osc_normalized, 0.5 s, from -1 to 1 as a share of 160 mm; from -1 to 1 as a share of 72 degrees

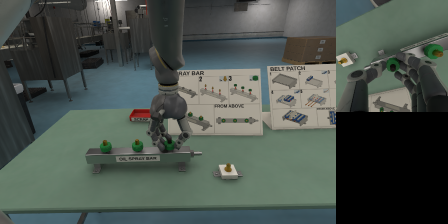R 589 90 103, 0 0 -100, -11 99 0, 31, tips 0 -26 176, 30 18 176, 0 29 179, -30 18 176. Base. Camera 136 -179 458, 78 47 -42, 50 -86 -4

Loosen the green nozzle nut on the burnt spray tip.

[0.005, 0.002, -0.004, -0.003, 0.005, 0.815, 0.79, 0.000, 0.004, 0.000, 0.000, 0.000, 0.000, 0.000, -0.006, 0.000, 0.000, 0.000, 0.000, 0.000, 0.000, 0.000]
